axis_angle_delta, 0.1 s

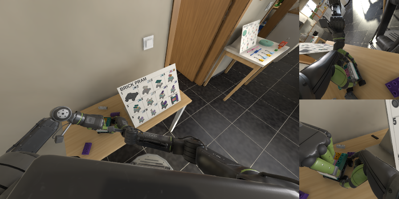R 315 280 792, -9 72 -68, 99 12 0, 51, tips 17 3 124, 16 94 125, 7 44 67, -10 41 59, -22 41 54. L 272 316 839, 9 1 -100, -10 99 1, 40, tips 15 -8 124, 15 -81 125, 6 -45 62, -10 -43 56, -22 -42 51. Base. Camera 94 10 1424, 59 6 -81, 11 -99 0

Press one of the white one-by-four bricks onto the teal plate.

right position: 0.0 -0.1 -0.5; rotation: -0.92 0.22 0.33 0.5; gripper: 3.6; thumb: -0.4 0.3 0.0; index: -0.1 -0.3 0.0; middle: 0.0 0.0 0.1; ring: 0.0 0.0 0.1; little: 0.1 -0.1 0.2
left position: 0.0 0.0 0.2; rotation: 0.45 0.38 -0.81 0.2; gripper: 4.1; thumb: 0.0 0.2 0.0; index: 0.0 -0.1 0.0; middle: 0.0 0.0 0.0; ring: 0.0 0.0 0.0; little: 0.0 0.0 0.0
base: 0.0 0.0 0.0
